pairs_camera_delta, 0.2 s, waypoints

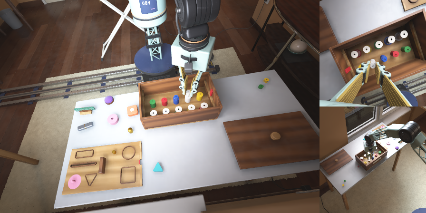R 127 -73 663, 10 53 84, -91 -29 29, 19. Camera 1363, -10 -53 -84

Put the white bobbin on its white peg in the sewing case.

position x=+1 y=+3 z=+5 grip=-8
